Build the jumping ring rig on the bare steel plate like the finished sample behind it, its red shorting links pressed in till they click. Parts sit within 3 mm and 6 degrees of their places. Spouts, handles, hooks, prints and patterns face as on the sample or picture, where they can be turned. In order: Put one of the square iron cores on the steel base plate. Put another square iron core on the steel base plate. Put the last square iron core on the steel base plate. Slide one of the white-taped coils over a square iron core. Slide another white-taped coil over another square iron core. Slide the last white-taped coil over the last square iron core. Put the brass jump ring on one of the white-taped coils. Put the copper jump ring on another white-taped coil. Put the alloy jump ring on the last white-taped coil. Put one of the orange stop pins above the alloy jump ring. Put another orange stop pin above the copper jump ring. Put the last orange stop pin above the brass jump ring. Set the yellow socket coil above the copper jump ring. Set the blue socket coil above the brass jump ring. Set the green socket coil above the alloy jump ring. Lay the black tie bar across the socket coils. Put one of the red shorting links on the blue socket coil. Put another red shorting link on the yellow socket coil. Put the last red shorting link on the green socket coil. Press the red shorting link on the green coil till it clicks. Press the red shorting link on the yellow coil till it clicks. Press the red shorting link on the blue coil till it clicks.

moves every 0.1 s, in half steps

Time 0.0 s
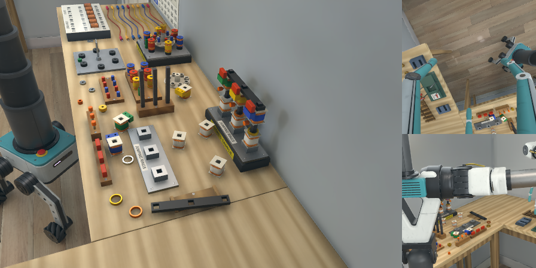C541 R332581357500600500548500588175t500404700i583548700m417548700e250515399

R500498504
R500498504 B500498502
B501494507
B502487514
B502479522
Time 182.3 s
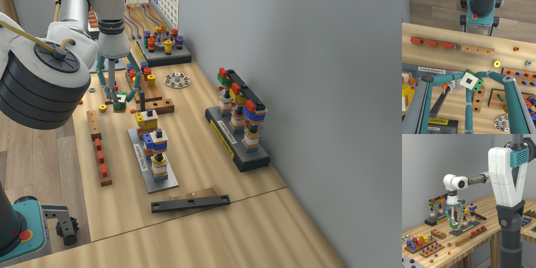C541 R449636432500600500497500600036t500477699i522513699m479512699e447565340

R498456500500452500500
R500454500500452500500
R500456500498452500500
R502456500498452500500
R502458500500452500500
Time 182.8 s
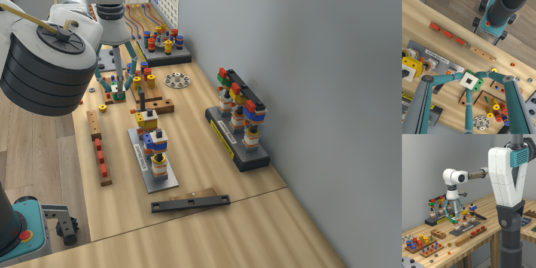C541 R450627431500600500463500593036t500477699i522513699m479512699e450559341

R504460498500452500500
R504464496500454500500
R506466494500454500500
R508468496500454500500
R508470494500452500500
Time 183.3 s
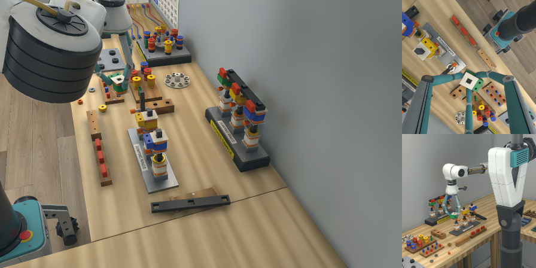C541 R451620431500600500433500574036t500477699i522513699m479512699e453553339

R510472494498452500500
R510474494498452500500
R512476494500452500500
R514478492500452500500
R516480490500454500500
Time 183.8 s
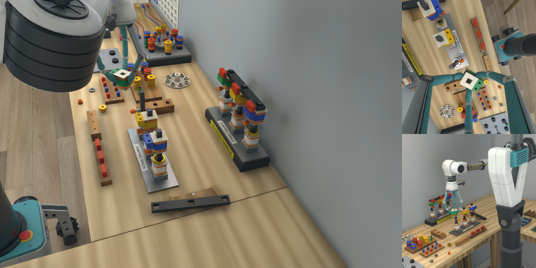C541 R454615429500600500411500546036t500477699i522513699m479512699e454549338

R516484490500454500500
R518486492500452500500
R520486490500452500500
R524486486500452500500t500503499i491498498m509498498
R528484484500454500500e504474480
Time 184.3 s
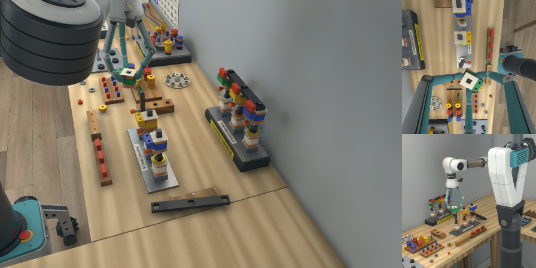C541 R459612427500600499401500512036t500477699i522513699m479512700e455545336

R532486482500452500500
R530488484500452500500
R526492486500452500500
R518498490500454498500
R510504494500458498500
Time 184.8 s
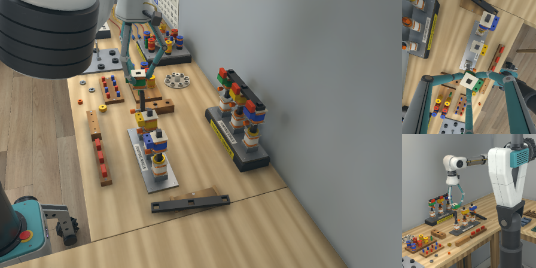C541 R466611423500600499403499477036t500478699i522513699m479512700e456541333

R504504498500470498500
hold
hold
hold
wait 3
R498498500500500502500
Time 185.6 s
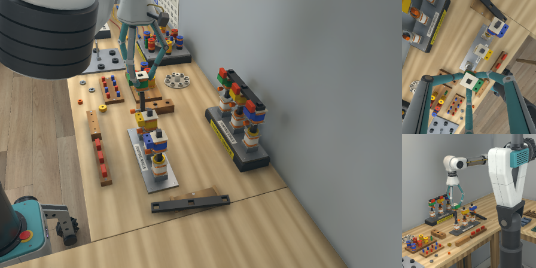C541 R466611423500600499406500465036t500478699i522513699m479512700e456541332

R500502498502500506500
R500506498
R500510498502500506500
R498510500
R498510500
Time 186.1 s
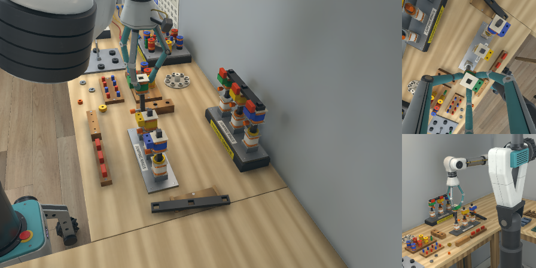C541 R467613422497600500407497465036t500478699i522513699m479512700e455541332

R498510500
R496510500
R496508500
hold
R498500502
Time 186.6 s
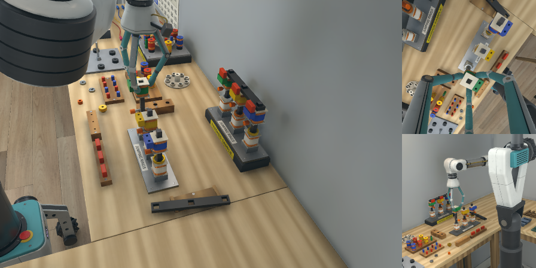C541 R467616422496600501407497465036t500478699i522513699m479512700e455542331

hold
hold
hold
hold
R496524500
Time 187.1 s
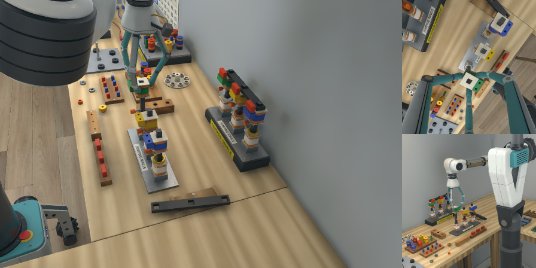C541 R467616422497600501406497465036t500478699i522513699m479512700e455542332

R496550500
R496566500
R498558502t500501500i493498499m507498499
R498536502i498499500m502499500
R496518502t500499500i501500500m499500500
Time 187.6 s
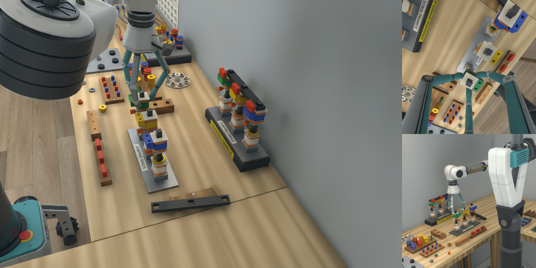C541 R467627422496600500407497465037t500477699i523513700m478512700e453547332

Rt500499500i501501500m499501500
Rt500498500i501501500m499501500
Rt500497500i502501500m498501500
Rt500494500i504503500m495503500
Rt500494500i503502499m496503499
hold
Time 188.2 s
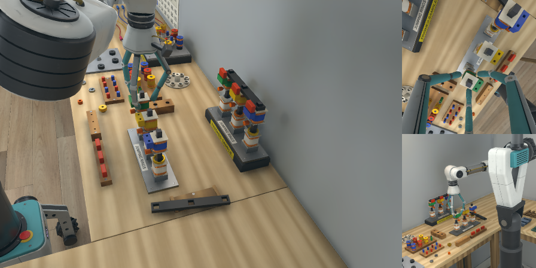C541 R467628422497600501407497465049t500470699i527516700m473515700e453548332

hold
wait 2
R498476500
R498456500500502500500
R498430502500512498500
R496424500498524500500
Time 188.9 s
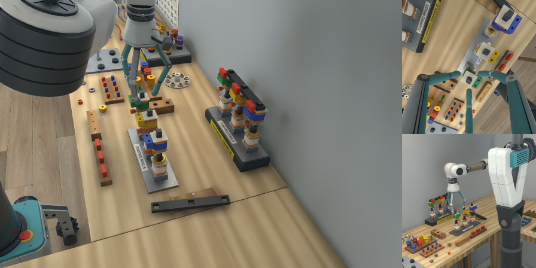C541 R467622422497600501406497466051t500469699i527516699m473516699e454545332

R500430494498536500500
R508446484498544500500e502472482
R520464464498546500500
R530478446498548500500
R544490424498548500500
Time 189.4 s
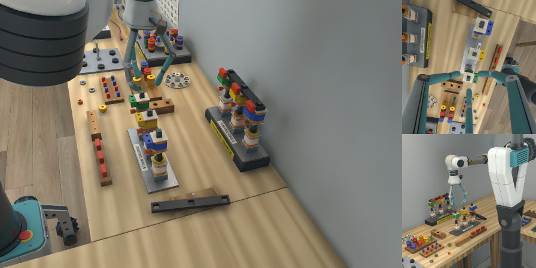C541 R470611417497600500400497496051t500469699i527516699m473516699e454540327

R552500406498548498500
R558506400498546498500
R556510402498546498500
R554514406498546500500
R552514410498546498500
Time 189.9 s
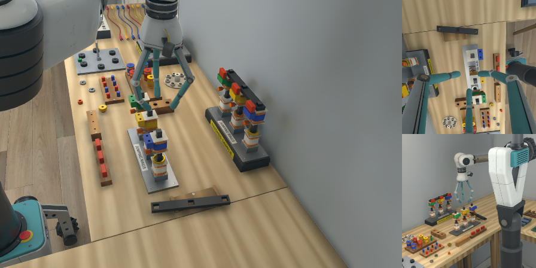C541 R482613397498600500405498531051t500469699i527516699m473516699e448538312

R550514410498548498500
R550514412498548498500
R548516414498548498500
R546522422500548498500
R540530428500548498500
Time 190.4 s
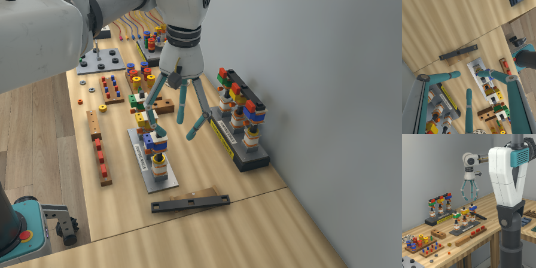C541 R493617378498600500421499562051t500469699i527516699m473516699e443536303

R536538436500548498500
R528548446498546498500e490506488
R526556456498548498500e494508494
R518568466498548498500
R514576474500548498500t500502500i499499500m502499500
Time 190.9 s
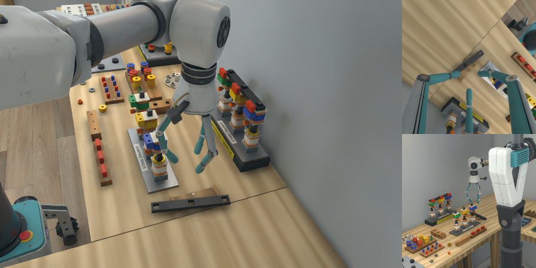C541 R500628367499600500448500585051t500469699i527516699m473516699e440537300

R506586482500546498500t500501500i498498500m502498500
R504588490500546498500t500505499i494496499m507496499
R500582496500540498500t500502500i498498500m502499500
R498568500500532498500t500503500i496498500m504498500
R496542500500520500500t500499501i501501501m498501501
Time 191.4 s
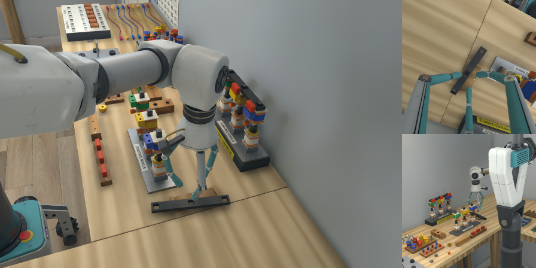C541 R502646364500600500477500597041t500473699i523513699m477513699e440544302

hold
hold
hold
hold
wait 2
R498516502500500498500
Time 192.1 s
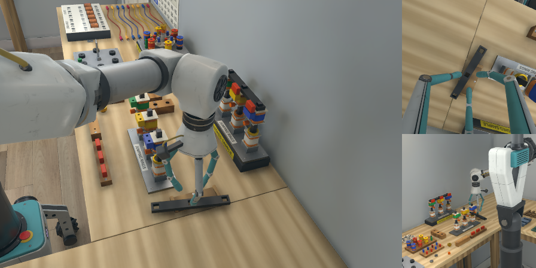C541 R502649364499600500481500598043t500472699i524514699m476514700e440546303

R498532502
R498546502
R498540502498502498500
R498526500
R496512502500500498500
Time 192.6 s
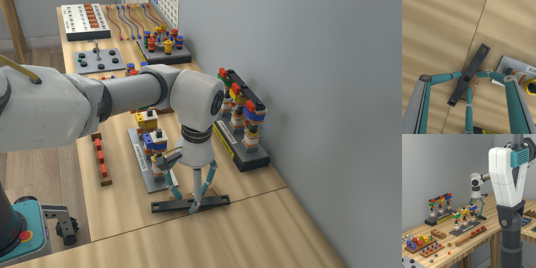C541 R502657364500600500482501598043t500472699i524514699m476514700e440549305

hold
Rt500503500i498499500m503498500
Rt500505500i496497500m505497500
Rt500505500
Rt500505500i496497500m505497500
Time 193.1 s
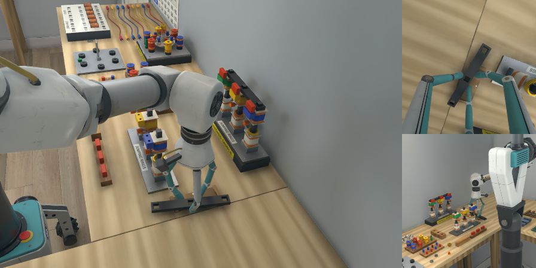C541 R502657364501600500482500598034t500477700i520512699m480512700e440549305

Rt500505500i496498500m505497500
Rt500499500i496498500m501499500
Rt500499500i495497500
hold
Rt500505499i498498499m504497499
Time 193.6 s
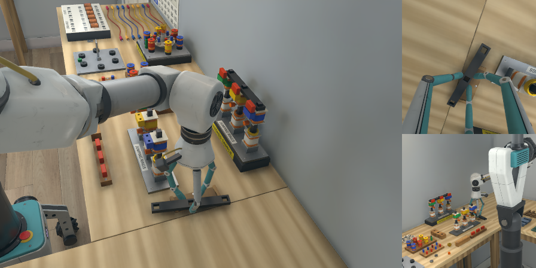C541 R502657364501600500482500598030t500476700i516510700m482511700e440549305

Rt500510497i494496497m510494497
Ri493495497
Ri493494497m507494497
Ri494493498m504493498
Ri495493498
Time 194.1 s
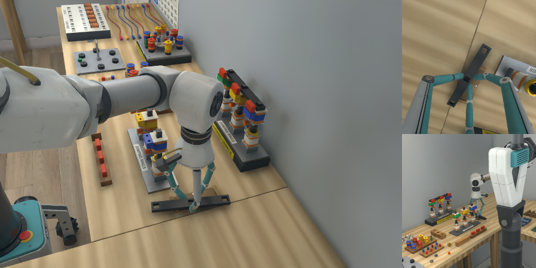C541 R502657364501600500482500598024t500478699i513510699m486510699e440549305

Ri496493498
hold
R498492500500502500500
R498470500500508500500
R498442500500514500500
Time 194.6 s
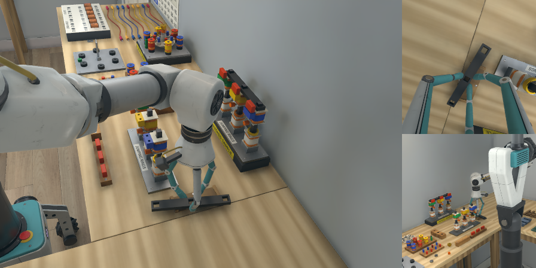C541 R502655364501600500484500599024t500478699i514509699m486509699e440549305

R496416502500526500500i497493498m503493498
R496400502500536500500e500460478
R496392500498544500500e500454478
R498390502498546500500e500458482
R494396504500546502500
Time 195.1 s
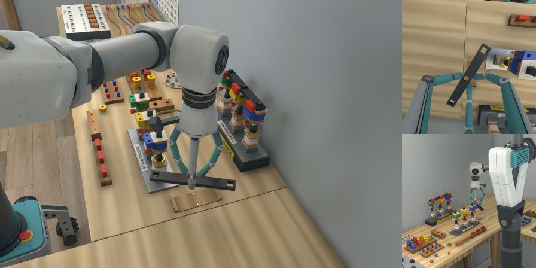C541 R502634364501600499512500599025t500477699i514509699m486509699e439541300

R492402510500546502500i498493499m502493499
R486412516500546502500
R482422526500544500500
R476434536500544500500
R470446544500544500500
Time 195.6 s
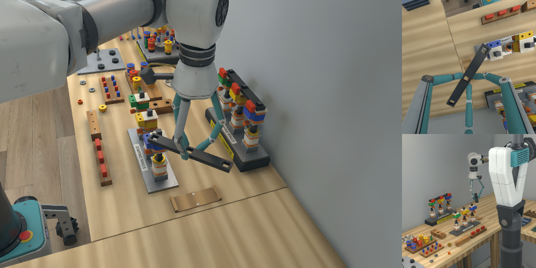C541 R499618369501600500544500590025t500477699i514509699m486509699e440536299

R462458554500546502500
R456468564500546502500
R450482574500546500500
R446492580498546500500
R440500586500546500500e522520540
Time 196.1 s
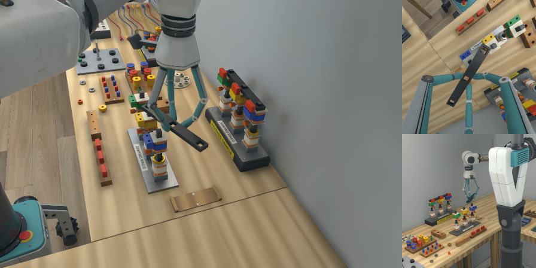C541 R490613383500600499571501570025t500477699i514509699m486509699e443538304

R438502590500546500500e522522544
R438504592500546500500e522524548
R440506590500544500500e520528550
R448512576500540502500
R460516556500536500500
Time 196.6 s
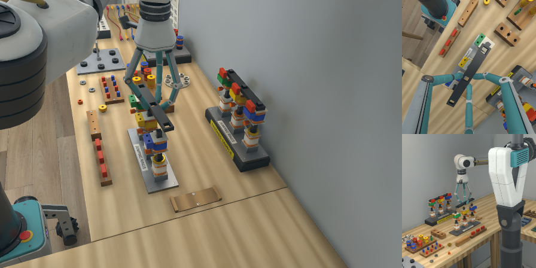C541 R478615401500600499590501544025t500477699i514509699m486509699e448544315

R476514532500524500500
R486508514
hold
hold
R498496502
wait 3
R498498500
R498502500502500498500
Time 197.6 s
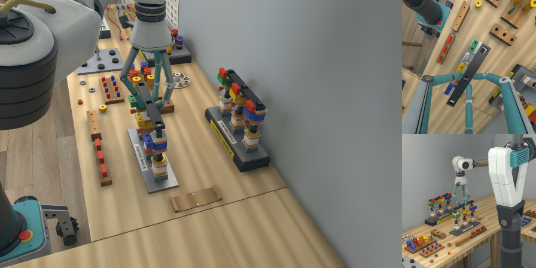C541 R476617404499600499593501537025t500477699i514509699m486509699e448546318

R498506500504500494500
R496510500
R496510502502500494500
R496510502
R498510502
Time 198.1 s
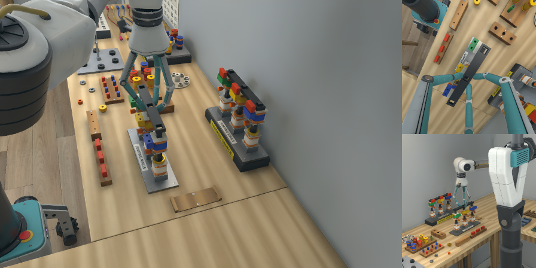C541 R476619404503600501593497537025t500477699i514509699m486509699e447547316

R496512502
R498512500
R498512500
R498510500
R496510502
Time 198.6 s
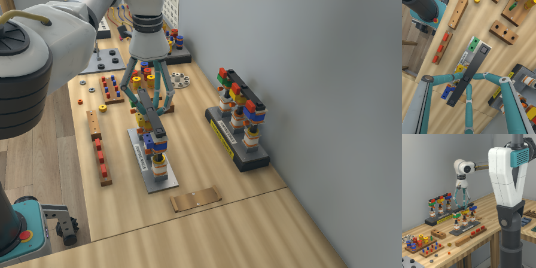C541 R476622404503600501593497537025t500477699i514509699m486508699e447548316

R496510502
hold
hold
hold
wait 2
Ri497493498m501494499
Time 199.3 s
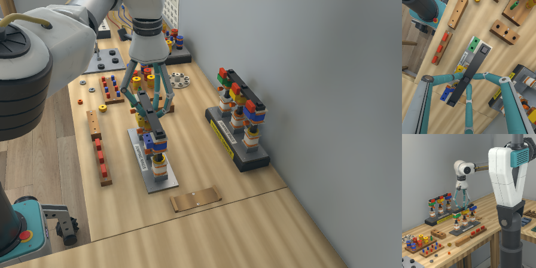C541 R476623404503600501593497537025t500477699i514509699m486508699e447549316

hold
hold
Rt500507499i498495499m501495499
Rt500502500i499498500m500498500
R498498500t500499500i501500500m499500500
Rt500499500i501501500m499501500
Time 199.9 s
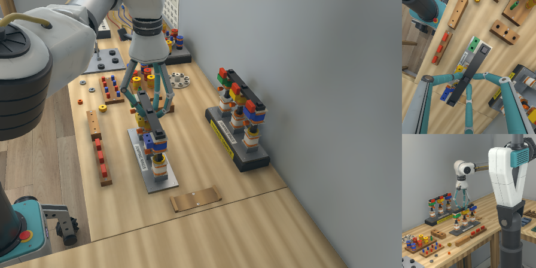C541 R476623404503600501593497537026t500476700i514509699m485509699e447549316

Rt500498500i502501500m498501500
Rt500498500i503501500m497501500
Rt500495500i506503500m494503500
Rt500495500i507504500m494504500
Rt500495500
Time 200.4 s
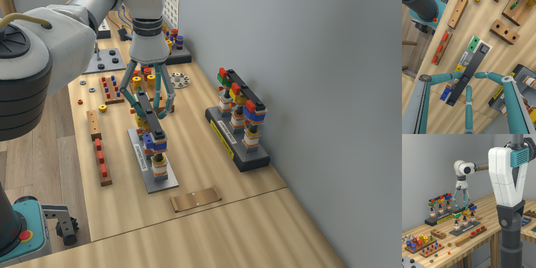C541 R476623404503600501593497537039t500471699i521512699m479512699e447549316

Rm498501500
Rt500498500i501500500
hold
hold
R496476502
R492456498t500501500
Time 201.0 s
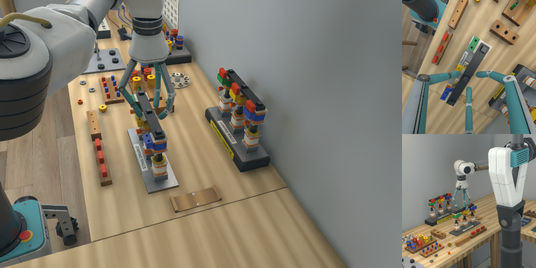C541 R476622404503600501593497537044t500468699i523513699m477513700e447549316

R474448484500500500500t500502500
R448462464500500502500t500504500
R424488444t500504500
R410512434
R408536432
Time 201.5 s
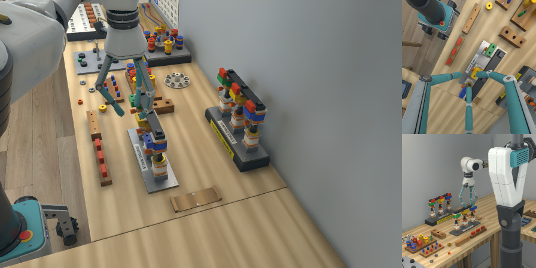C541 R464618395503600501593497537041t500473699i523513699m477513700e442545307

R412552436498500502500
R422572444
R434588454498500504500t500502500i498499500m502499500
R452602468t500505500i496498500m504498500
R468604480i496498500m504498500e478522488
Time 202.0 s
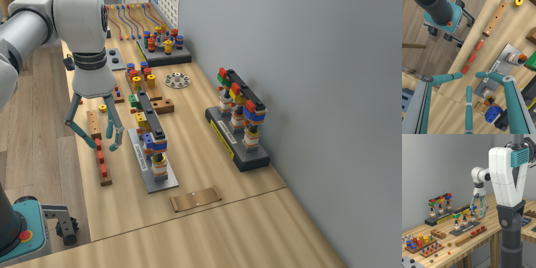C541 R450635384501600500593499537034t500477699i520512699m480512699e433547296

R482590490i497498499m504498499
R490566496t500506498i491495497m509495497
R496536500t500501500i499499500m502499500
Rt500504499i496497499m504497499
R498502500500502500500t500497501i504502502m495503502
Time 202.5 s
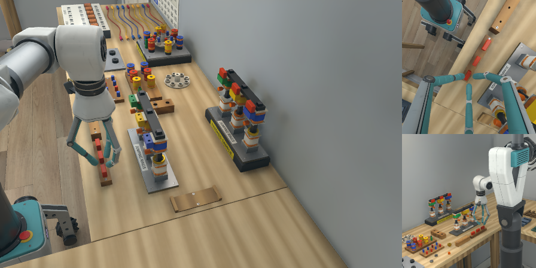C541 R448647383501600500593500537021t500482698i515508698m486508698e432551296

Rm496502501
Rt500497501
hold
hold
R498512502500498500500
R498526502
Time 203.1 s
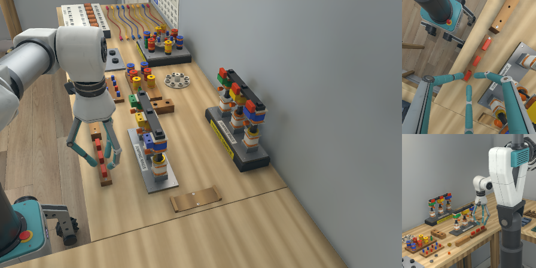C541 R448648383500600500593500536030t500478699i518510699m482510699e432551296

R498534502
R500530502
R498518502
R498508500
hold
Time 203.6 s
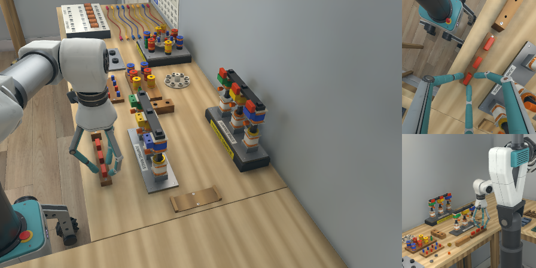C541 R449653383500600500593500537030t500478699i518510699m482510699e431554297

Rt500503500i498499500m502499500
Rt500505500i496498500m504498500
Rt500505500i496498500
Rt500505500i496498500m504498500
Rt500505500i496498500m504498500
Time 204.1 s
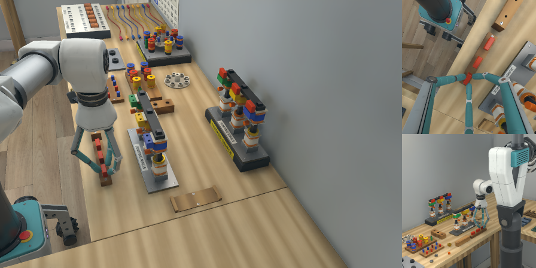C541 R449653383500600500593500537018t500485700i514508700m487508699e431554297

Rt500505500i496498500m504498500
Rt500499500i500499500m504497500
Rm504497500
Rt500502499i499499499m501499499
Rt500508498i493496498m504497498
